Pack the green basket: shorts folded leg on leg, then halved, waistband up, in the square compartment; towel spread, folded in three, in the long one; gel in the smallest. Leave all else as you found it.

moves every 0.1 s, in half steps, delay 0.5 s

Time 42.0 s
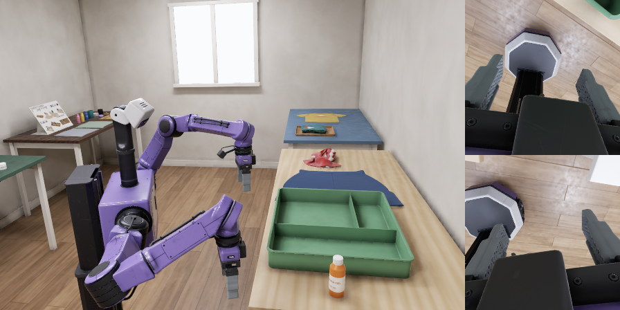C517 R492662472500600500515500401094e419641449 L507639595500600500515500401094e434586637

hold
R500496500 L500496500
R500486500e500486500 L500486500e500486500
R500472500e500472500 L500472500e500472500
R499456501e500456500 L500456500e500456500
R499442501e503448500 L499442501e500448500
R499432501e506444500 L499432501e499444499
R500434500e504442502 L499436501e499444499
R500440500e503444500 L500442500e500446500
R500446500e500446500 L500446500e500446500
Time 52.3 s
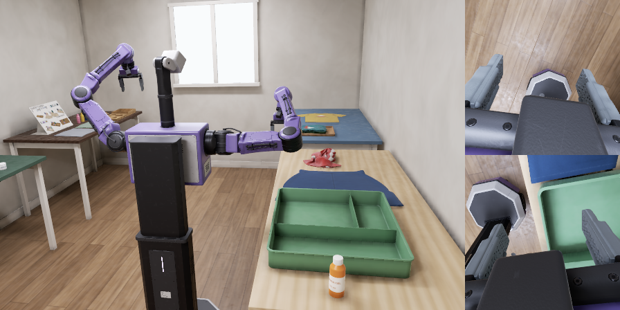C517 R561624714500600500598500482094e558603633 L363564776499594534600500503094e320561701

B572500500
B567500501
B562500501
B557500500
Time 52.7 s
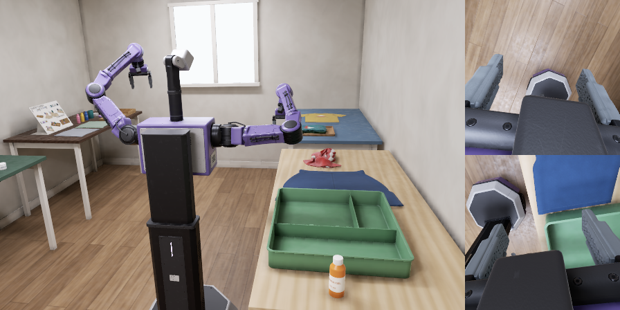C517 R566625744500600500598500483094e563603663 L368564807499594534600500503094e326561731

B550500500
L499498496 B542500500
B533500500
B525500500
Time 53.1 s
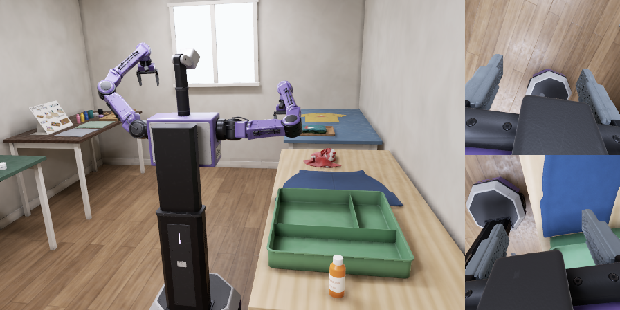C517 R570625769500600500598500483094e568603692 L373564832499594534600500503094e330561759

B515500500
hold
B502500497
B503500490
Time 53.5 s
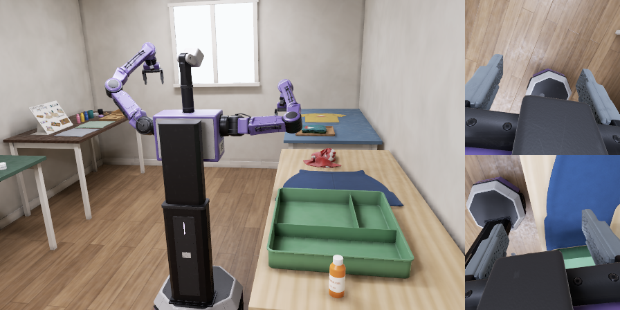C517 R574625792500600500599500483094e572603712 L376564854499594534600500503094e334561779

B506500480
R503502503 L503502506 B509499471
B512499464
L504500504 B514499457
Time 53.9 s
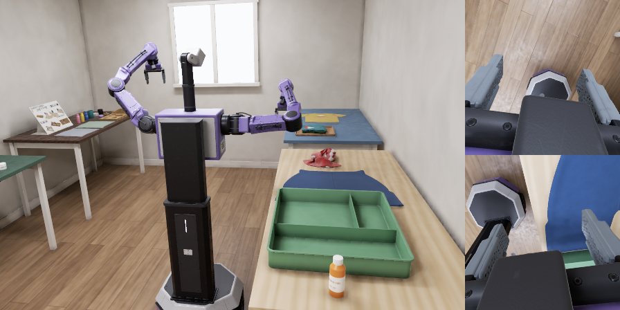C517 R575625797500600500598500483094e573603719 L378564859499594534600500503094e335561786

R501500499 B516499450
L501500499 B518499442
R500500497 B521499436
B522498431
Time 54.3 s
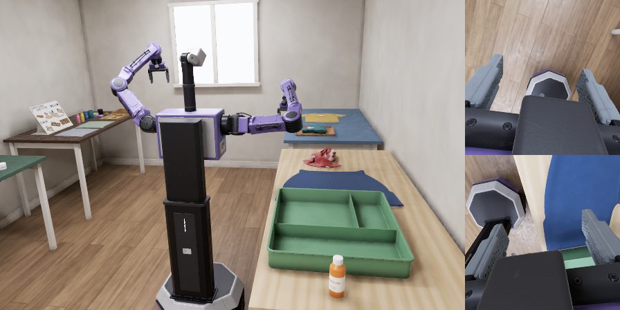C517 R578624791500600500598500478094e573603715 L383564863501594534600500499094e338561793

L504500502 B524498426
R501500499 B525498421
B527498419
B527498414
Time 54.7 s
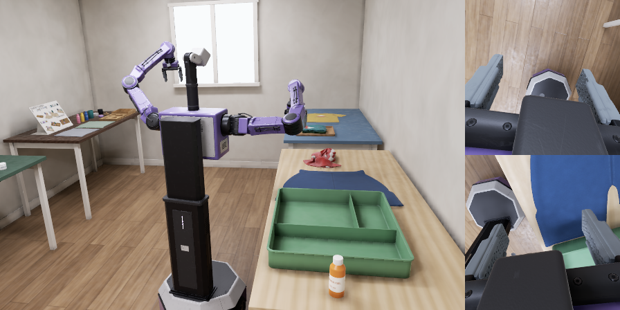C517 R588624776500600500593500463094e571603703 L407564877506594534599500483094e349561812

B528497412
B528497410
L501500499 B529497410
B529497411
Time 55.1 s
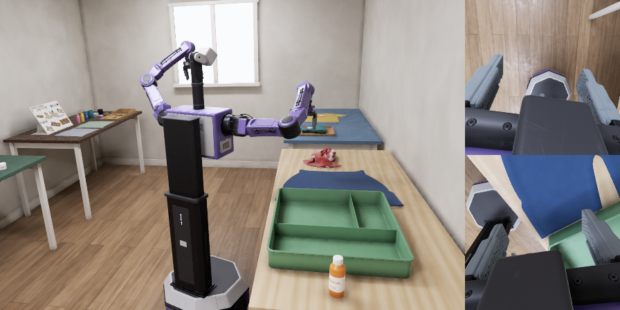C517 R597625753500600500583500444094e565603686 L442564890513594532593500463094e370560838

B529497411
B528497413
B528497415
B527497417
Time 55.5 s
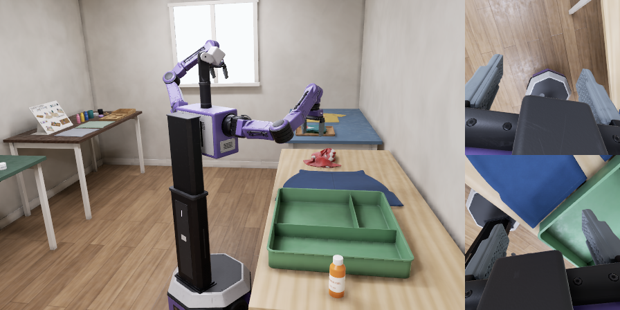C517 R600624724500600500567500425094e553603667 L484564896520594527581500441094e402560862

B526498421
B524498426
B522498430
B520498433
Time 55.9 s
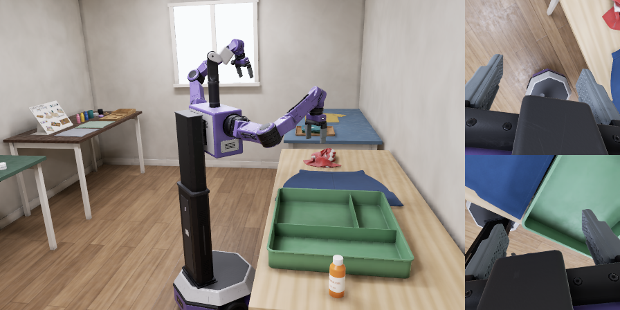C517 R598625699500600500549500413094e537603652 L523564892526594522566500425094e440560878

L497498500 B519498440
R500500500 B517498447
B515498454
B512499461
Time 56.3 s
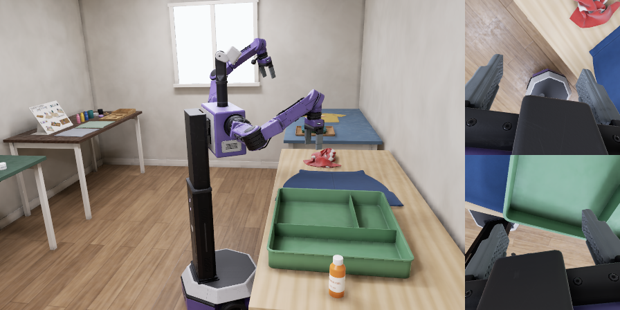C517 R589625671500600500526500403094e520603642 L563564877530594515545500411094e476560885

L497500503 B509499469
R499498501 B507499477
L494498503 B504499483
R500498503 L496498504
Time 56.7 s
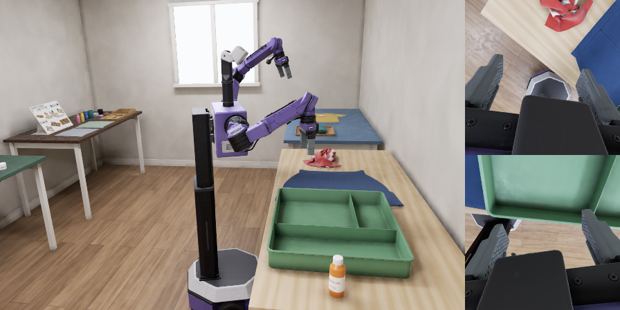C517 R579625655500600500510500400094e505603637 L587564862532594510530500405094e504560884

hold
L497500503
hold
hold
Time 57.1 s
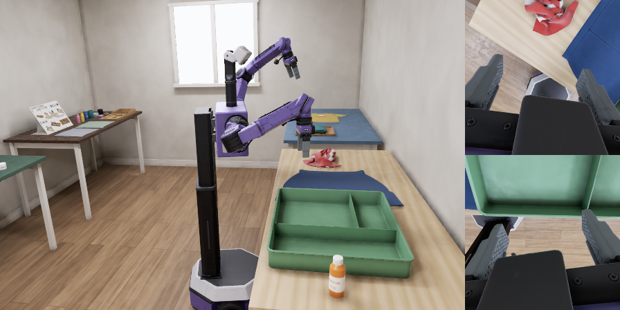C517 R573625648500600500502500400094e498603635 L598564854533594508522500402094e518560882

R501502499
hold
hold
hold
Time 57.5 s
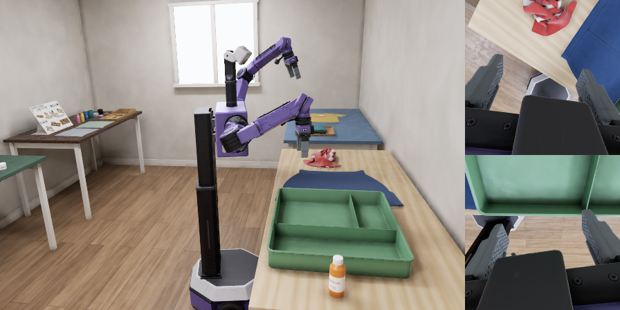C517 R573624647500600500501500400094e497603635 L598564853533594507521500402094e519561881

R504500504500494500500 L501504499501508501500 B500500500
R510498507500488500500 L504508496503516503500
R516498515500480500500 L506514492504528504500
R523498519500476500500 L509518489505536506500
R526498522500472500500 L509522489505542506500
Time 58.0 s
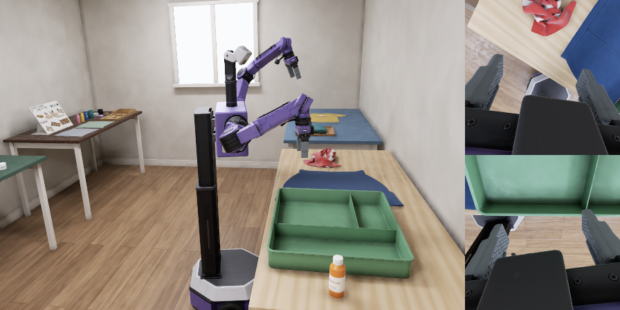C517 R573625647500600500501500400094e496603635 L599564853533594507521500402094e520561881

R527498524500470500500 L509522489505544506500
R526498525500468500500 L509524489505544506500
R526498525500468500500 L509522486507544507500e524518505
R527498524500468500500 L509522486507544507500
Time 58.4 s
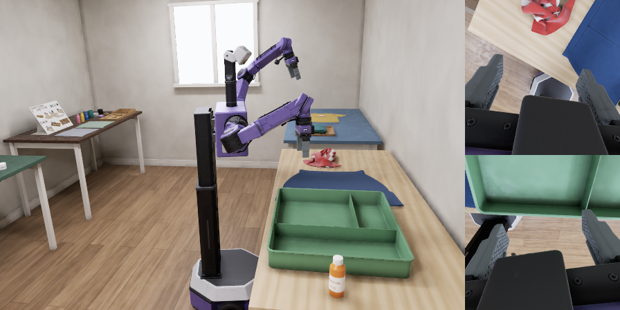C517 R573625648500600500505500400094e498604635 L599565852533594506516501401094e521561882

R527498524500468500500 L510522488507544507500
R527498524500468500500 L509522489507544507500
R526498525500468500500 L509524489507544507500
R524498524500470500500e531500507 L506522489505544506500
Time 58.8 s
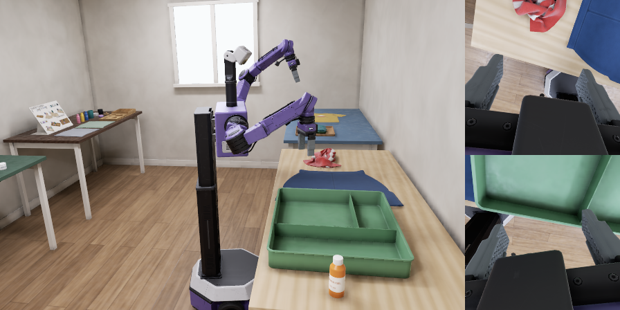C517 R578624651500600500521500402094e504605635 L600568851531595502492505400094e523564883

R526498522500470500500e529494505 L508524488505544506500e510508502
R527496524500470500500 L509522489505544506500e524516500
R527496524499468499500 L509522489507544507500
R526498525500468500500 L509522489507544507500
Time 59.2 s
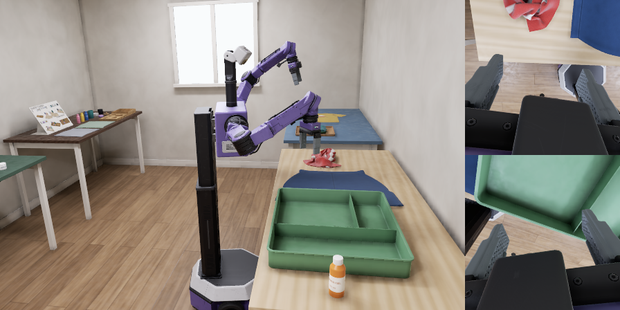C517 R583624656500600500541500409094e510606635 L602572848526597498464508407094e527566883

R527498524500468500500e528492510 L509522489507546507500
R527498524500468500500e527488508 L509522489507546507500
R526496522500468500500e524486508 L507522490507544507500
R526498522500470500500e524490508 L506522489505544506500
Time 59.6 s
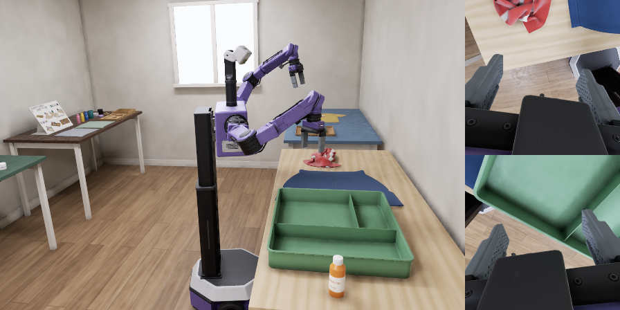C517 R587624660500600500556500417094e516606636 L603576846522597495441509420094e530568883

R526498525501470499500e525490510 L507524490505544506500
R527498524500470500500e525490510 L509522489505544506500
R527496524500468500500e526488511 L509522489507544507500e516500488
R526496522500468500500e526488511 L509520489507544507500e513496488
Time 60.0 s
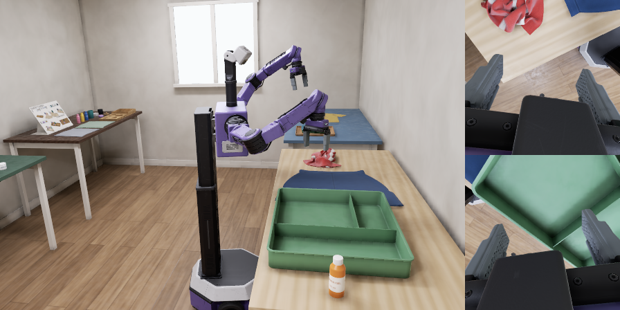C517 R592623664500600500571500429094e521605638 L605580844516599494422509439094e534570882

R526498525500468500500e526490511 L507522490507544507500e510494488
R524498524501470499500e525490512 L507522490507544507500e510496488
R526498525500468500500 L507522490507544507500e509494486
R527498524500470500500 L507522490505544506500e510494488
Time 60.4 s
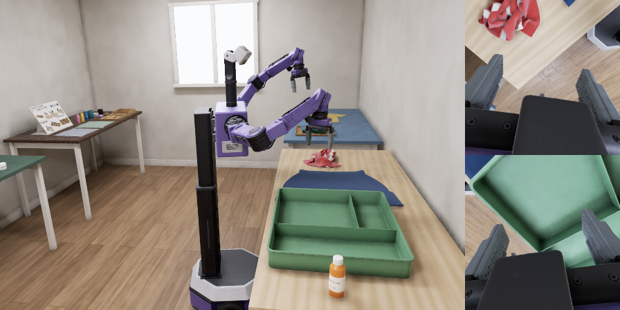C517 R596623667500600500581500441094e526603639 L606583843512599494410508458094e538572881

R526496522499470499500 L507520490505544506500
R523498519499474499500e522494512 L507518493505538506500
R516498515501480499500e514488509 L506514495504528504500
R509500510500488500500e508490506 L503508497503516503500
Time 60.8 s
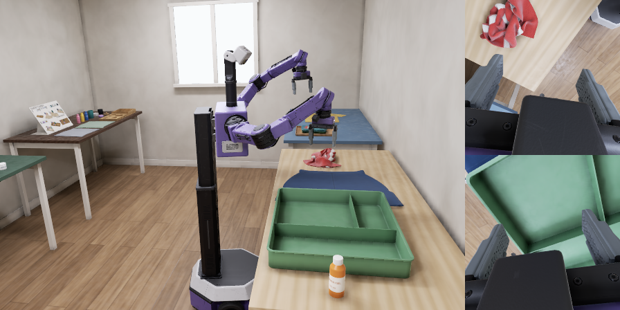C517 R600622671499600500590501457094e530601641 L608587841506600496402505483094e540571879

L501504499
hold
R500498500
hold
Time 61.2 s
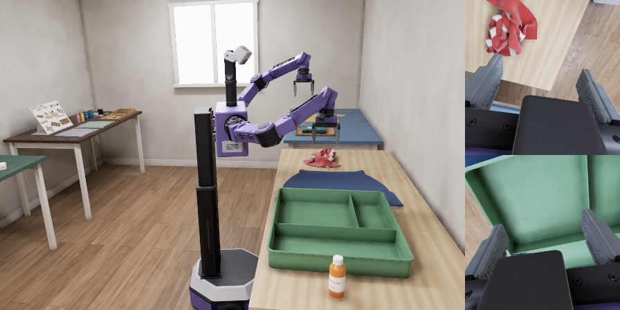C517 R605622675500600500597500476094e535600643 L609591839501600499401501512094e542571877

hold
B503500500
B513500500
B528500500
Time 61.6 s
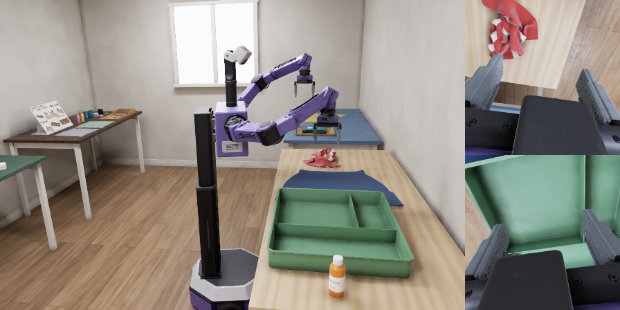C517 R606622677500600500598500481094e536599644 L610592839500600500402500519094e543571877

B544500502
B555500504
B562501503
B565501502
B564501501
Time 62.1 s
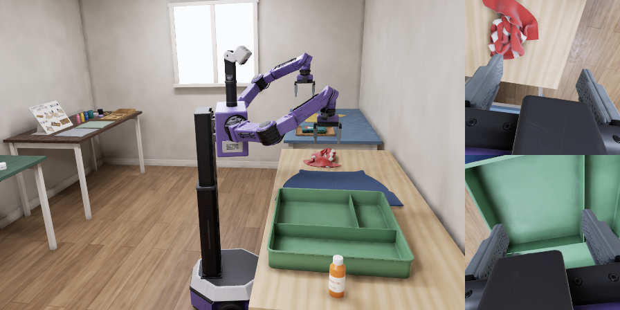C517 R607622676500600500598500481094e537599644 L610592839500600500402500519094e545571876

B559500499
B550500499
B537500499
R494498500 B521501501
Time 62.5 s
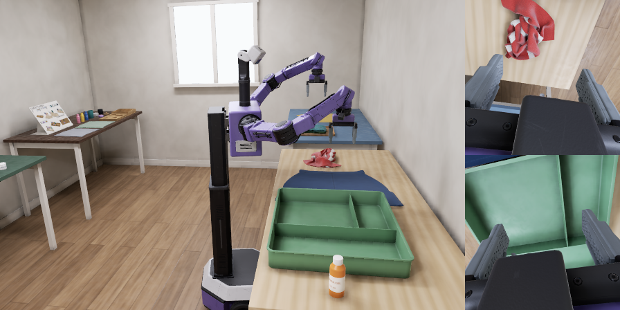C517 R624622676500600500598500480094e557599644 L628592838500600500402500519094e565571876

hold
hold
hold
hold
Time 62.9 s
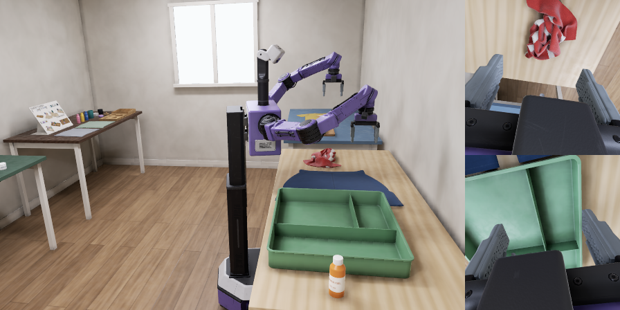C517 R650622676499600500598500480094e581599644 L654592838499600500402499519094e589571876

hold
hold
hold
hold
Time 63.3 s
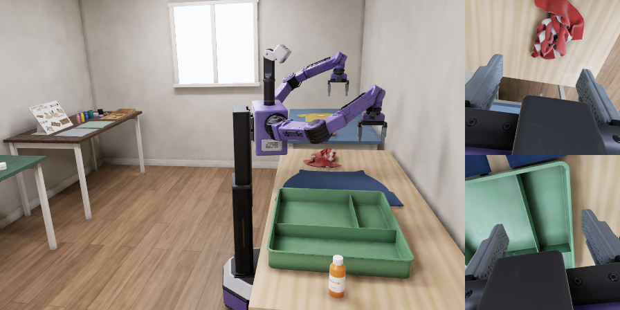C517 R658622677499600500598501481094e587599644 L661593839499600500402499518094e594571877

R504510502500500500460 L500516492500500500460 B500500500
R515528502500500500460 L511540482500500500460
R531552507500500500470 L523574468500500500467
R541568509 L529596460
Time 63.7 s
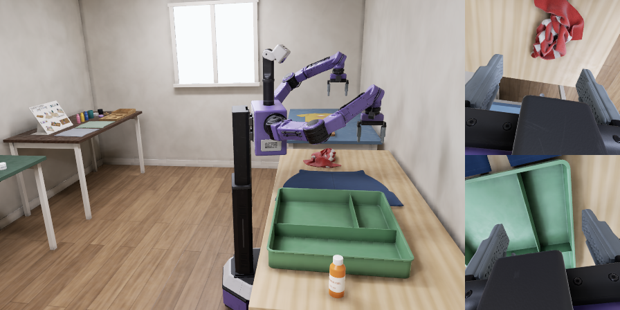C517 R657622676500600500598500480094e586599644 L661592838499600500402499519094e594571876

R543574512 L529610452e537554502
R544576509 L528612450e538556497
R544578509 L528614447e540556493
R544578509 L529614449e534550490
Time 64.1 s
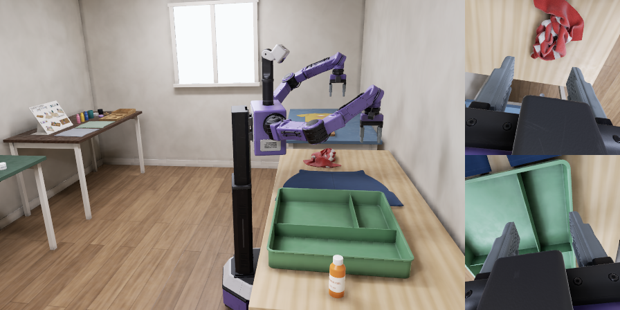C517 R657623676500600500598500480064e587600644 L660593838500600500402500519068e595572877

R545578510 L529614449e537550485
R545578510 L530614450e536550480
R545578510 L529612449e538554476
R545578510 L529614449
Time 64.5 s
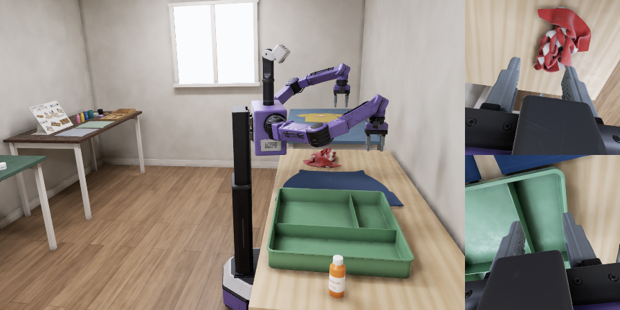C517 R663633678499600500598501480050e591604646 L665609831499600500402499519054e600580877

R545578510e531536528 L529614449
R545578510500498497500e529536528 L530614450
R545578510e528538531 L529614452
R545578510e528536534 L529614452
